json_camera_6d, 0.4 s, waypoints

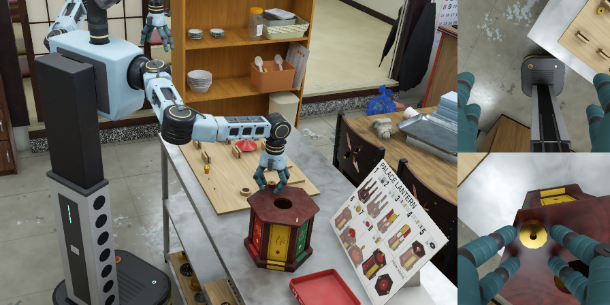R 137 109 1609, -5 86 52, 95 20 -24, 31, tips 18 -24 131, 19 23 131, -19 23 131, -19 -23 131. L -298 -452 2052, -5 86 51, 82 33 -47, 112, tips 19 66 131, 19 -66 131, -19 -66 131, -19 66 131. Base. Camera 1126, 5 -86 -52
{"right": {"position": [0.137, 0.109, 1.609], "rotation": [0.305, -0.479, 0.823, 0.951, 0.196, -0.239], "gripper": 0.031, "thumb": [0.018, -0.024, 0.131], "index": [0.019, 0.023, 0.131], "middle": [-0.019, 0.023, 0.131], "ring": [-0.019, -0.023, 0.131]}, "left": {"position": [-0.298, -0.452, 2.052], "rotation": [0.566, -0.401, 0.720, 0.823, 0.326, -0.465], "gripper": 0.112, "thumb": [0.019, 0.066, 0.131], "index": [0.019, -0.066, 0.131], "middle": [-0.019, -0.066, 0.131], "ring": [-0.019, 0.066, 0.131]}, "base": [0.000, 0.000, 0.000]}

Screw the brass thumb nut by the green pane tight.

{"right": {"position": [0.141, 0.110, 1.608], "rotation": [-0.007, -0.517, 0.856, 0.999, 0.029, 0.026], "gripper": 0.008, "thumb": [0.018, -0.017, 0.131], "index": [0.019, 0.017, 0.131], "middle": [-0.019, 0.017, 0.131], "ring": [-0.019, -0.017, 0.131]}, "left": {"position": [-0.299, -0.452, 2.052], "rotation": [0.566, -0.402, 0.720, 0.823, 0.326, -0.466], "gripper": 0.112, "thumb": [0.019, 0.066, 0.131], "index": [0.019, -0.066, 0.131], "middle": [-0.019, -0.066, 0.131], "ring": [-0.019, 0.066, 0.131]}, "base": [0.000, 0.000, 0.000]}
